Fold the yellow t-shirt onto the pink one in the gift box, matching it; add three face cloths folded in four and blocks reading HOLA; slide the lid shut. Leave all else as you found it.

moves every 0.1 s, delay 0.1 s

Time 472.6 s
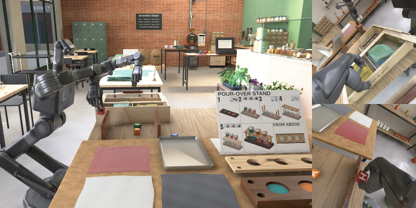C515 R422599619522597512491515402017t514526624i515570625m506545563r490543556l478542550e372554572 L457592756500600500510500599050t515486624i523421625m506421625r490460566l479461560e396564809

hold
hold
R499499500
R500499502500501500500
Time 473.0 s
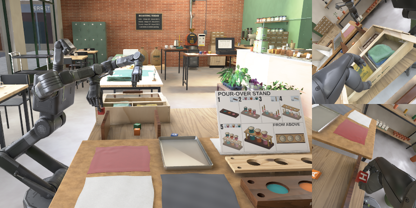C515 R422599619522597513491515402017t513526624i515570625m506545563r490543556l478542550e373554572 L457591756500600500510500599050t515486624i523421625m506421625r490460566l479461560e396564809

R502499506500504500500t503521494e506492507
R504498511500507500500e511487513
R506498516500511500500e514481518
R508498520501513500500e517478524
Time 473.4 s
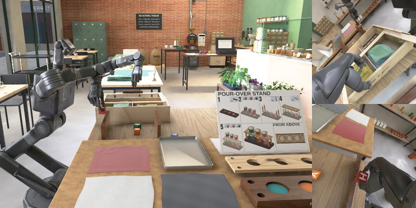C515 R424599623523597510480515403017t514526624i515570625m506545563r490543556l478542550e376550577 L457591756500600500510500599050t515486624i523421625m506421625r490460566l479461560e396564809

R509498522501515500500e517476527
R509498523500515500500e518477530
R509498524500516500500e518478533
R509498524500516500500e516479534
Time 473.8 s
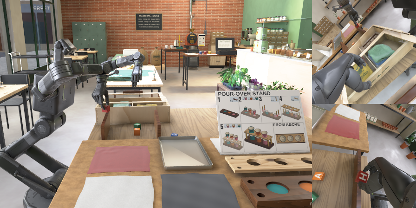C515 R427599631525597506463515408017t514526624i515570625m506545563r490543556l478542550e383540589 L457591756500600500510500599050t515486624i523421625m506421625r490460566l479461560e396564809

R509499524500516500500e514481534
R509499525500515500500t504521494e513482536
R509498525500515500500e513486535
R508498526501515500500
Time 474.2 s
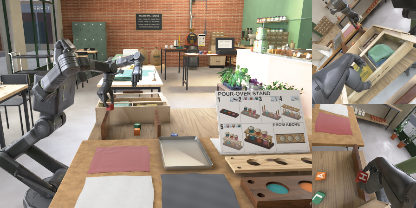C515 R432598642525597499442515420017t515525624i516570625m506545563r490543556l478542550e388533603 L457591756500600500510500599050t515486624i523421625m506421625r490460566l479461560e396564809

R508499526501516500500
R508499526500516500500
R509499526500516500500
R509499527500516499500
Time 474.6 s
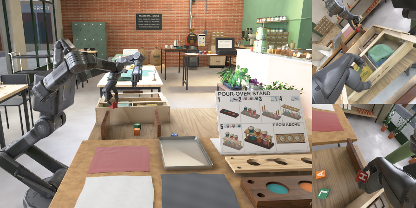C515 R435598652524597495427515433017t516525624i516570625m506545563r490543556l478542550e395534615 L457592756500600500510500599050t515486624i523421625m506421625r490460566l479461560e396564809

R509500529500516499500
R508500530500516500500
R508500530501516500500
R509501530501516500500
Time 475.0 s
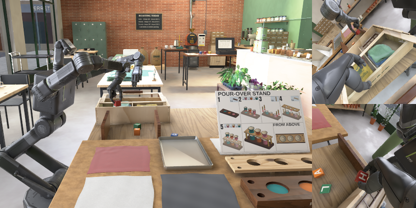C515 R439599663523597489414515451017t516525624i516570625m506545563r490543556l478542550e400537627 L457592756500600500510500599050t515486624i523421625m506421625r490460566l479461560e396564809

R509501531500515499500
R508502531500515499500
R507502530500515499500e513521529
R506503528501515500500e514526525
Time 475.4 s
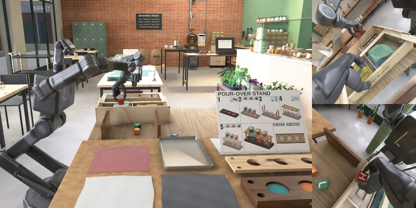C515 R443600677520597484405515472017t516525624i516570625m506545563r490543556l478542550e404542639 L457592756500600500510500599050t515486624i523421625m506421625r490460566l479461560e396564809

R506504527501515500500e512526525
R506510525500515500500e509525525
R505519524500514499500e510529524
R502526519500511500500e509530517
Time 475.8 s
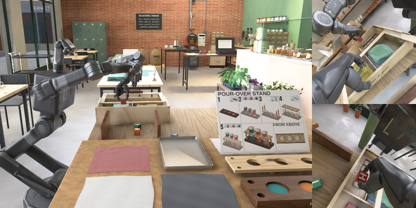C515 R445606688517597480402515492017t516525624i516570625m506545563r490543556l478542550e408553648 L457592756500600500510500599050t515486624i523421625m506421625r490460566l479461560e396563809

R501527510e508529506
R499522502e506522499
R499517498e504517496
R498511498e503511499
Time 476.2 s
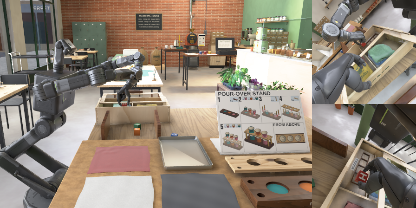C515 R445613689516597480401515494017t516525624i516570625m506545563r490543556l478542550e411561648 L457591756500600500510500599050t515486624i523421625m506421625r490460566l479461560e396563809

hold
hold
hold
hold
hold
